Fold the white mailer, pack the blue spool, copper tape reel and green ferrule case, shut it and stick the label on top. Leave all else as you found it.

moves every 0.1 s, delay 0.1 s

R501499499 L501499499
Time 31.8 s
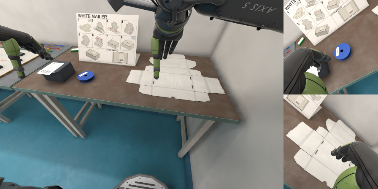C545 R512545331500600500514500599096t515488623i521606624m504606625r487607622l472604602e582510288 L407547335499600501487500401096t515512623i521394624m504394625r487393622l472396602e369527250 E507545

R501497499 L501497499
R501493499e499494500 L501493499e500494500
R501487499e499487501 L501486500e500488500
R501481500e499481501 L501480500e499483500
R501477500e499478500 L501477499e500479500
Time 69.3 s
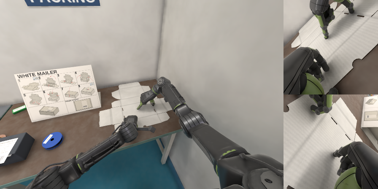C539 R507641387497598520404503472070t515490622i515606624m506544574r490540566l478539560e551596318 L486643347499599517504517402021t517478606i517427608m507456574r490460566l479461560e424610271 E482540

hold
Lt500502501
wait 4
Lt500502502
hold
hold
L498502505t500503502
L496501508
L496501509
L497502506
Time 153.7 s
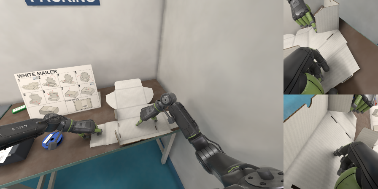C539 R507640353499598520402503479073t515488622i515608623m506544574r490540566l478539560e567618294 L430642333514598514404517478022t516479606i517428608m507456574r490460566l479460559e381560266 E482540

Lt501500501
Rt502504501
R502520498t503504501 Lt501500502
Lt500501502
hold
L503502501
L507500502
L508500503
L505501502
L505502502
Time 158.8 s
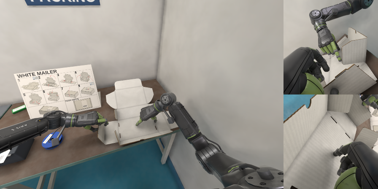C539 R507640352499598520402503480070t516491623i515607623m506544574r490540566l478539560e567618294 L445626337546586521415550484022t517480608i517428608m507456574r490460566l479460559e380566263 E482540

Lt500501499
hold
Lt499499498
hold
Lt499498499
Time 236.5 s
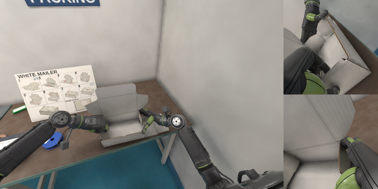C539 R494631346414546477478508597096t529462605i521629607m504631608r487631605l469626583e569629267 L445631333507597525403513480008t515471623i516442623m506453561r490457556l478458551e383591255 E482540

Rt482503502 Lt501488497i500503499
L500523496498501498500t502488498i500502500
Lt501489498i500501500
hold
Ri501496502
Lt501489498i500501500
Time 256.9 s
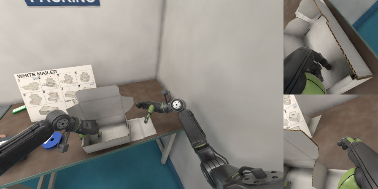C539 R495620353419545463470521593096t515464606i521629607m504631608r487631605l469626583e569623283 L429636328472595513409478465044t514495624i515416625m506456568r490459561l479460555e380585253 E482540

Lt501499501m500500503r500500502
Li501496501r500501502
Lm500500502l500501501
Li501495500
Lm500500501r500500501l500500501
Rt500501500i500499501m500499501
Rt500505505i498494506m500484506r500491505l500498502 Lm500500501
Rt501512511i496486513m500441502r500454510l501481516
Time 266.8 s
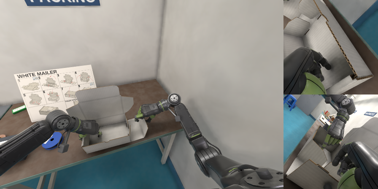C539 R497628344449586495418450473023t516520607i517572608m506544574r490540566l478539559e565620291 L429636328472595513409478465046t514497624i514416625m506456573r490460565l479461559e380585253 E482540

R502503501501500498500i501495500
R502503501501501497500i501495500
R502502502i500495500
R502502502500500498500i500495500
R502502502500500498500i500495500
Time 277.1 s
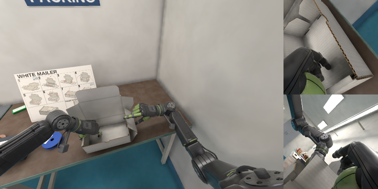C539 R483615337414550487456416470068t515490624i515603625m506543574r490540566l478539560e560623287 L429637328472595513409478465046t514497624i515416625m506456573r490460565l479461559e380585253 E482540

R485501497
R487503497
R489503498
R493502499i500493500
R498502500500500501500i500487501
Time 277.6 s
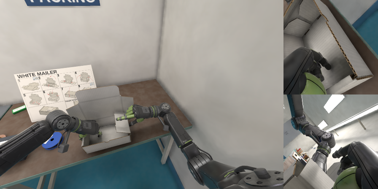C539 R477616335414550487456416470068t515490624i515603625m506543574r490540566l478539560e557624287 L429637328472595513409478465046t514497624i515416625m506456573r490460565l479461559e380585253 E482540

R501503501500500502500t500501500i500487500
R501504502i500488500
R501504502t500499500i500489500
R501503502t500499500i500488500
R501502501i500488500
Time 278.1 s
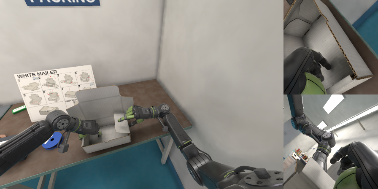C539 R477617336413548488457415470059t515490623i515584625m506543574r490540566l478539560e557624286 L429637328472595513409478465046t514497624i515416625m506456573r490460565l479461559e380585253 E482540

R501502501t500509502i500498500
R501503502t500513503i500499500m500500498r500500499l500500499
R501503502t500515502i500497499r500500498l500500498
R501502501m500500498
R501502501t501510500i501495499m500500498r500501498l501501498
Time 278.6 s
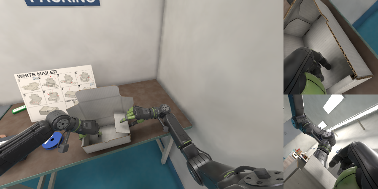C539 R478618336413548488457415470048t515496625i515575625m506544573r490540565l478539559e557624286 L429637328472595513409478465046t514497624i515416625m506456573r490460565l479461559e380585253 E482540

R500502501t501510500i501495499m500500498r500501498
R500502501500500498500t501511500i501494499
R499502501501501495500t500512500i500493499m500500499l500500499
R498502500502502492500t501513500i501493499m500500499r500500499l500500499
R497502500503502490500t501509500i500496500
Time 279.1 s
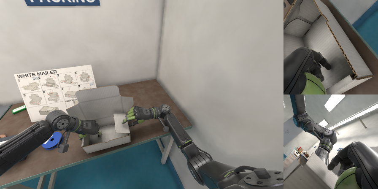C539 R478620337415552488454417470034t515505625i516566624m506543570r490541562l479540557e558624287 L429637328472595513409478465046t514497624i515416625m506456573r490460565l479461559e380585253 E482540

R497503500503502489500
R497503500504503487500i499499501
R497504500504503486500t500507499i499497500m500500501r500500501l500500501
R497503500504503485500t500506499i500495499
R497503500504504484500t500506499i500493499
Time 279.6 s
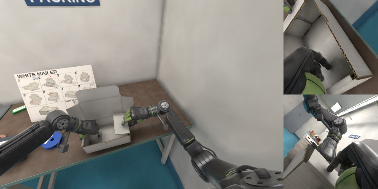C539 R478622337429570496435432467025t515513625i516563624m506543569r490541562l479540556e562622289 L429637328472595513409478465046t514497624i515416625m506456573r490460565l479461559e380585253 E482540

R497503500504504483500t501505500i501493499
R497504500505504483500t501505500i501494499
R496504500505504483500t501506500i501495500m500500499r500500498l500500499
R496505500505504483500t500504500i500497500m500500498l500500498
R496506500504504483500t501502500
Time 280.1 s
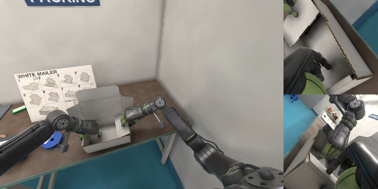C539 R477625337457590508413461468016t515519624i517557624m506543570r490541562l478540556e565617296 L429637328472595513409478465046t514497624i514416625m506456573r490460565l479461559e380585253 E482540

R496507501504503485500
R497507501503502488500
R498506501502502492500t501500500
R499506500501501495500t500499500i500501500
R500506500501501497500m500500501r500500501l501500501
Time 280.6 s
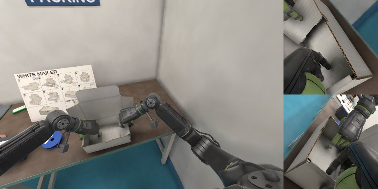C539 R476628338479596515406484471015t516519624i516556624m506543568r490541561l478540555e563614300 L429637328472595513409478465046t514497624i514416625m506456573r490460565l479461559e380585253 E482540

R500506500500500498500i500501501m500500502
R500504500500500499500i500501501r500500502l501500502
Rt500499500m500500502
Rr500500502
Rm500500502l500500501
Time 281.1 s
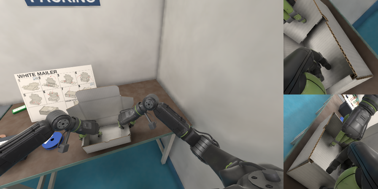C539 R476630338482597516405487472018t515518624i516559625m506543571r490541563l479540557e563614300 L429637328472595513409478465046t514497624i514416625m506456573r490460565l479461559e380585253 E482540

Rt500503500i500497499
R502502501t500506499i501494498
R503503501t500508499i501492498m500500499r500500499
Ri501492498
Ri501491498l500500499
Rt501506499i502489497m500500499 L500500501500500500500
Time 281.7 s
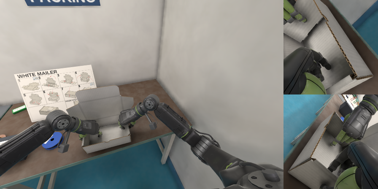C539 R477630338481597516405486472012t515523624i516557625m506543571r491541563l479540558e564614300 L429637328472595513409478465046t514497624i514416625m506456573r490460565l479461559e380585253 E482540

Rt501508499i502488496r499500499
Rt501510499i502488496m500500499l500500499
Rt501512498i502487495m500500499 Lt500499500
Rt501512498i503486495m500500498r500501499
Rt501514497i503484494l501500499 Lt500498500i500500501
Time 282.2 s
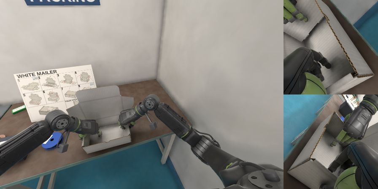C539 R477630337482597516405487472011t515523624i516555625m507543570r490540562l478540556e564614299 L429636328473595514409479465046t515496624i515413625m506456573r490460565l479461559e380585252 E482540

Lt500497500i500501500m500500499r500500499l500500499
Rt501516496i502482492r500500499
Lt500495500i500504500m500500498r500500498l500500498
R502499500t502518495i503480491m500501499r500500499l500500499 L500505497499500502500m500500497r500500497l500500498
R504498500t502519495i503479491 L500510495498499504500t500497500i500502500m500500497l500500498
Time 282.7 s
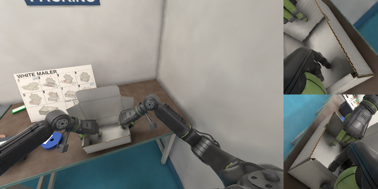C539 R477630337482597516405487472010t516524624i517554625m507543569r490541561l479540555e564614299 L429636328473595514409479465044t515494624i515413625m506456572r490460564l479461558e380585252 E482540

R505498500 L499511495497499505500t501499500i501501500r500499498l500499498
R504499501t503520495i505476489m500500499r500501499l500501499 Lt501500501i501500501
R504499501i505474487 Li502500501m500500501r500499500l501500500
R505499501t503520494i506473486m500500499r500501498 Lt501500501r500500501l501501501
R505499501t503520494i506471486m500500499 Lt501499500m500500502r500500502l500501502
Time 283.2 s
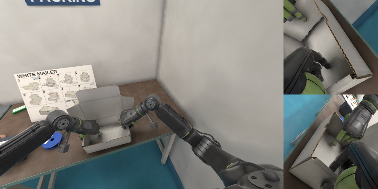C539 R478630338481597516405486472008t515527624i516556626m507544567r490542560l478541554e565614299 L429636327471595513409477465045t514495624i513413625m506456569r490459561l479460555e381585253 E482540

R506499502t503521493i506470484l500500499
Lt501494500i502504501
Rt504521493i507467482m500500499 Lt501496500i502503501m500500498r500500498l500499499
Lt501498500i502502500
Rt504522492i507465480m500500498r500500499l501500499 Li502501500m500500499
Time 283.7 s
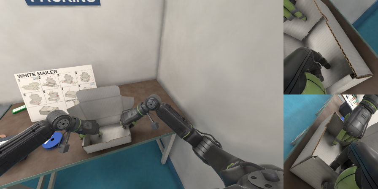C539 R479631338481597516405486472006t515529623i516556626m507544566r490542558l478541553e566614299 L430636327472595513409478465044t514493624i513413625m506456570r490459563l478460557e381585253 E482540

Rt504523492 Lt501500500i502500500r499500500l501500500
Rt504524491i508464479 Lt501500500i502500501m500500501r500500501
R505498501t504525491i508463478r500501499l500501499 Lm500500502r500500502l501501501
Rt504526490i508462477 Lt501500500
Ri509461476m500501499 Li502499501m500500502l500501501
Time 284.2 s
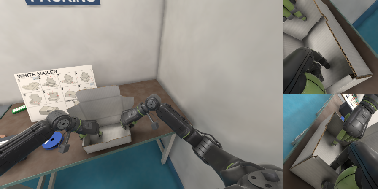C539 R479631338481597516405486472005t515530623i516556626m507544564r490542557l479541552e566614299 L430637327471595513409477465045t514494624i513413624m506456570r490459562l479460556e381585253 E482540

Rt505527489i509460475r499500499 Lr500500501l500500501
R503498501500500502500t505528488i509459473 Lr500500501
R502498501499499505500m500500499 Lm500500501r500500501l500500501
R501499500t505529488
R501501500500500502500
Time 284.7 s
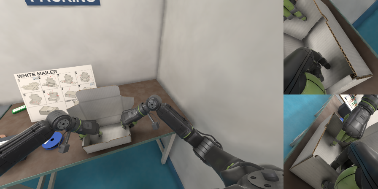C539 R479631338478596515406483471005t515530623i516555626m507545563r490543556l478542551e566614298 L429636327471595513409477465045t515495624i513413625m506456572r490459564l479461558e381585253 E482540

R501504500 Lt501500501r500500501
R501507500
R501511500
R500514500 Lt501498500
R499516500499500499500t504530486i508462476 Lt501497500i502499501
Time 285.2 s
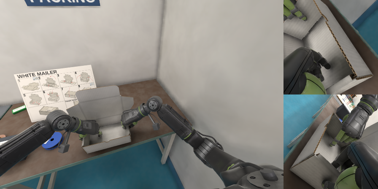C539 R478631338476596516406481471003t515532622i516555626m507545563r489543556l478542551e566615298 L429637328471595513409477465047t514497624i513413625m506456573r490459565l478461558e380585253 E482540

R499519499499500498500 Lt501495500i502501501m500500499r500500499
R499520499499500497500 Lt501497501r500500498l501500499
R499520499499500497500 Lt501498500i502500500
Lm500500499
R499519499498499498500 Lt501499500
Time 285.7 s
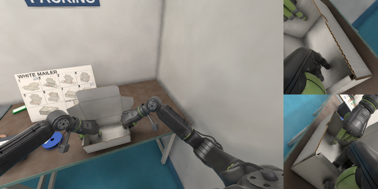C539 R478632339478596518405483472002t514532621i517552625m507547561r489543556l478542551e565615299 L429637328471595513409477465046t514496624i512413625m506456572r490459563l479461558e380585254 E482540

Li503499501r500500501
Lm500500501
Rt504529488i507467478 Ll500500501
R500520500t504525491i506471482
R500521500t503521493i505473485 Lm500500501
R501523499t503519494i505476487
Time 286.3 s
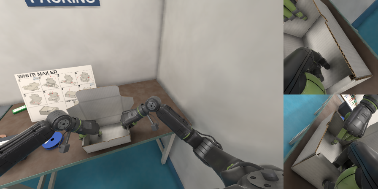C539 R478632339479596518405484472002t514531621i517551625m507546561r489543556l478542551e565615299 L429637328471595513409477465046t514496624i512413625m506456572r490459564l479461558e380585254 E482540

R501524499t503518495i504477488
Rt503517495i504479489
R502524500i504480490 Lr500500501
Rt503517495i504482490
Ri503483491
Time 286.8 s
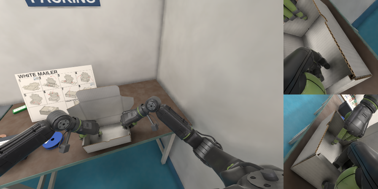C539 R478632339479596518405484472003t514529622i517548624m506546560r489543556l478542551e565615299 L429637328471595513409477465046t514496624i512412625m506456573r490460565l479461558e380585254 E482540

Rt502516496
hold
hold
hold
hold
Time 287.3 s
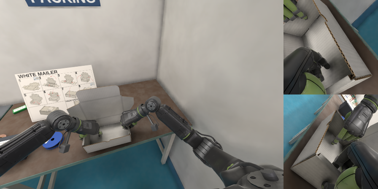C539 R478633339479596518405485471003t514529622i518547623m506546560r489543556l478542551e565615299 L429637328471595514409477465046t514496624i512412625m506456573r490459565l479461558e381585254 E482540

R503523499t504527490i505476485
Rt505532487i506472481
R502523499t505536485i506469480
Ri507468479
R502524499
Ri507468478
R501524499
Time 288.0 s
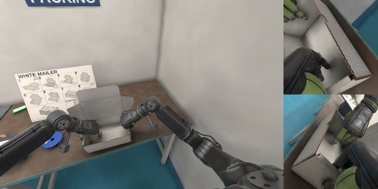C539 R478633339479596518405485472002t514529623i518546624m506546560r489543556l478542551e565615299 L429637328470595514409477465046t514496624i512413625m506456573r490459565l479461558e380585254 E482540

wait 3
Rt504532488i506472482
R502525499t504529490i505474485
Rt504526491i505477487
Rt503525492i504478488
Rt503523493i504479489
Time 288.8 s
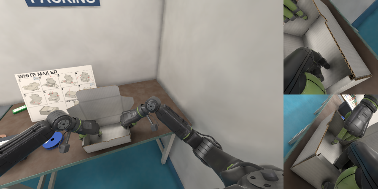C539 R478633339479596518405485472002t514528623i518546624m506546560r489543556l478542551e565615299 L429637328470595514409477464046t514496624i512413625m506456573r490459565l479461558e380585254 E482540

Ri504480489
Rt503522494
Ri504481490
Rt503521494
hold
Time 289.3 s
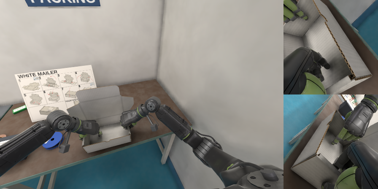C539 R478633339479596518405485472003t514528623i518546624m506546560r489543556l478542551e565615299 L429637328471595513409477464046t514496624i512413625m506456573r490459565l479461558e380585254 E482540

hold
Ri503482491 E502500
E519501
E548503
E581505
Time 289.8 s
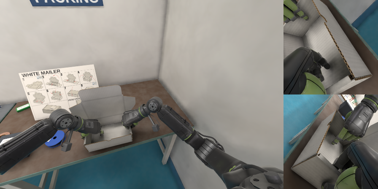C539 R482633340480596519404485475003t514528623i518546624m506546560r489543556l478542551e568615296 L433637331471595515408477468046t514496624i512413625m506456573r490459565l479461558e381585259 E484540

E605507
E610507
E596506
E564504
hold
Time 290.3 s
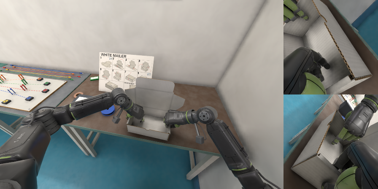C541 R539632333492596526405485526003t514528623i518546624m506546560r489543556l478542551e592614253 L492636350482595527404477518046t514496624i512413625m506456573r490459565l479461558e411585312 E514542

hold
hold
hold
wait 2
R501518499 L498509500
R501513499t502516496i502486493m500500502 L498506500
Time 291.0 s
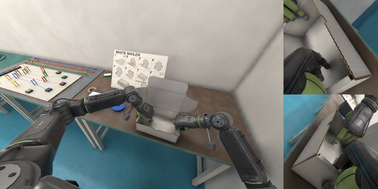C542 R547632330494596527407485533003t514528623i518546624m506546560r489543556l478542551e593614246 L501636350484595528406477525046t514496624i512412625m506456573r490459565l479461558e418585319 E518542

R501507499t501505499i501495498m500500501 L498504500
R501502499t500499500i500501500 L498499499
R500501499t500496500i500502501 L497485498500501503500
R500500499t500495500i499503501 L496467497500502502500t501497500i502503500
R500499498t501484500i498528501m500498505r500499502l501498502 L496451496501503501500t500499500i500501500m500500502r500500501l500500501
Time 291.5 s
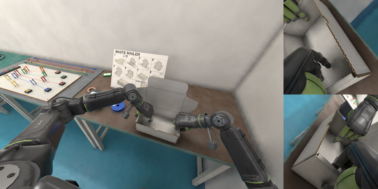C542 R546632328493597525407485533008t514525623i518549625m507546560r489543556l478542551e593614245 L499631348482594528407475526046t515495624i515412625m506456573r490459565l479461558e417583318 E518542

R500498498t501485501i497529500m500498508r500498506l500499503 L494447495500502500500t500506500i500493500
R500497498t501492501i498521499m500498510r501498506l501498506 L484455497499497499500t500518499i500484500m500500501
R499494499500500500500t501503501i499504499m499499513r500500502 L473468500497490497500t500517499i500485499
R499484499499501497500t501494501i500510500m499501511r500499503l500500503 L466484504496486495500t500511498i500489498
R499474499498501494500t500492500i500513500m500501510r500499503l500500502 L464496507496484494500i500496499
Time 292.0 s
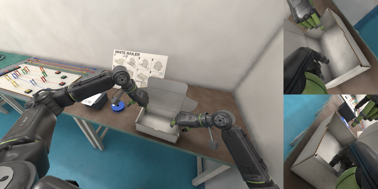C542 R546630328493597524407485533030t515514624i515575625m506543573r490541562l479539557e593613245 L490609347483596524404478519069t515510624i515397625m506456574r490459566l479461559e410574318 E518542

R501468499497502492500t500492500m500500502l500500502 L466500512496482495500
R502467497497503493500t500510500i500492500m500499498r500500503l501499502 L469500517496482495500t500501500e477494484
R505470492495507496500t500513500i500489500m500500496 L472500522496482495500e482493487
R507475487494512498500t500512500i500489500m500500497 L475500525497483495500
R509481483494515501500t500502499i500497499 L476500527497483494500
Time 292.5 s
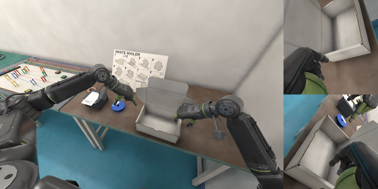C542 R548614325506598517409498542029t515516625i515577626m506544575r490540566l479539560e597606253 L473609356488598512401489488072t515513623i515395624m506456574r490459566l479461559e396571308 E518542

R509486482494516503500t501508498i501490498m500500498r500501498l500500498e504502494 L477500528497482494500
R509489481493516504500t500502500i500497500m501500500r500501500l500501500 L477500530497482495500
R509490481494516505500t500500501m500500501l500501500 L478502530496483495500
R510490481494516504500t500508499i500492499m500500499r500500499l500500499 L478509529497484495500
R509491483494515504500t499500500i500501500m499500500r500499500l500499500 L481517525498485495500
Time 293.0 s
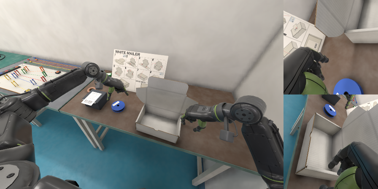C542 R553606315502600503428499569020t515522624i515570625m506544574r490541566l479540559e600606249 L460611374497600502411498455072t515512623i515395624m506456574r490459566l479461559e393571306 E518542

R505494489496509502500t500499500 L489523514499491497500
Rm500500501r500500501 L497525503
R501499499500500500500i499502500 L501516499
L501505499500500501500
hold
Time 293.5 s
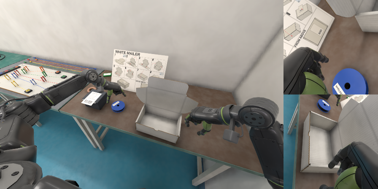C542 R554605312500600500434500575022t515521624i515572625m506543574r490540566l478539559e601605248 L457621378500600500415500448072t515512623i515395624m506456574r490459566l479461559e394574305 E518542

L500498498
hold
hold
R500499498 L501498498
R500499497
R501499497 L500498498
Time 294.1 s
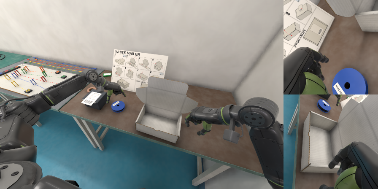C542 R554605312500600500434500575022t515521624i515572625m506543574r490540566l478539559e601605248 L457621378499600500415499448072t515512623i515395624m506456574r490459566l479461559e393574305 E518542

hold
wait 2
Li501500500m500500501
Li503500500m499499511
Li506499500m499486535
Li507499500m499463546
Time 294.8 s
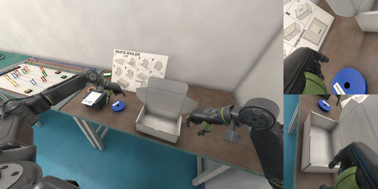C542 R554605312500600500434500575022t515521624i515572625m506543574r490540566l478539559e601605248 L457621377499600500415499448071t515512623i516395624m506457577r490459566l479461559e393574305 E518542

Lm501443537
Li503500500m501456517
Lm501474502
Lm501488499
Lm500493500
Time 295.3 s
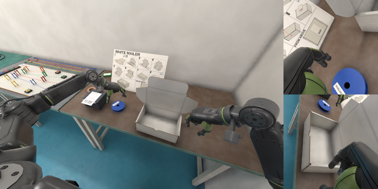C542 R554605312500600500434500575022t515521624i515572625m506543574r490540566l478539559e601605248 L457621377499600500415499448096t515512623i524394624m506401625r490459566l479461559e393574305 E518542

L501505498
L501517497500500499500
L501525497
L500527498e503507500
L500527498
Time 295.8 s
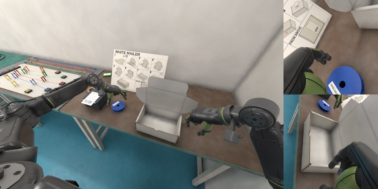C542 R554605312500600500434500575022t515521624i515572625m506543574r490540566l478539559e601605248 L457627377500600500415500448096t515512623i524394624m506394625r490459566l479461559e393576304 E518542

L501525498
L501518498
L500507499
hold
hold
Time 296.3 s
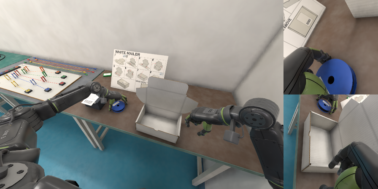C542 R554605312500600500434500575022t515521624i515572625m506543574r490540566l478539559e601606248 L457638377500600500415501448096t515512623i524394624m506394625r490459566l479461559e395580304 E518542

hold
hold
L500499499t500496501i500508501m500505500
Li500510501
Lt500494501m500505500
Lt500493500i500507500m500506500
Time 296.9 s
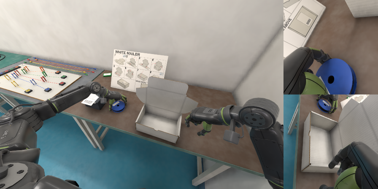C542 R554605312500600500434500575022t515521624i515572625m506543574r490540566l478539559e601606248 L457638377500600500415500448091t515507624i524404625m506397625r490459566l479461559e395580304 E518542

Lt500494500i500507500m500506500
Lt500495500i500507500m500506500
Lt500497500i500501500m500506500
Lt500499501m500506501
Lm500506501
Lm500506501
Lt499500500
Lt500501500m500505500
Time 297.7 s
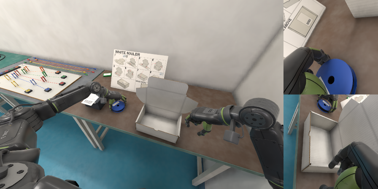C542 R554605312500600500434500575022t515521624i515572625m506543574r490540566l478539559e601606248 L457638377500600500415500448082t515503625i524407625m506406625r490459566l479461559e395580304 E518542

Lm500505500
Lm500505500
Lm500505500
Lm500505500
Lm500505500
Lt500496501i500504501m500502501
Lt500487502i500508501m500505500r500500498l500500499
Lt500479502i499511501m500509500r500500497l501500497
Lt501476501i499512500m500512499
Lt501478501r500500497
